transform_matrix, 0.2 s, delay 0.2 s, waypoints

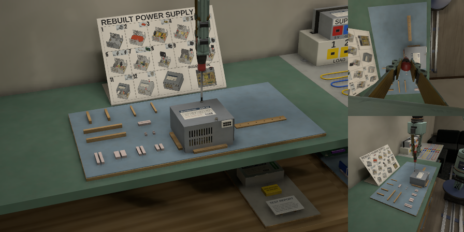R 938 -209 282, 0 -1 -100, -14 99 -1, 30. Base. Camera 914 1263 816, 7 -89 -46, -100 -6 -3
matrix: -0.990 -0.141 0.003 0.938 -0.141 0.990 -0.010 -0.209 -0.002 -0.010 -1.000 0.282; gripper: 0.030
base: 0.000 0.000 0.000

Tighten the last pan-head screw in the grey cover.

matrix: -0.974 -0.228 -0.002 0.938 -0.228 0.973 -0.022 -0.209 0.007 -0.020 -1.000 0.295; gripper: 0.021
base: 0.000 0.000 -0.001
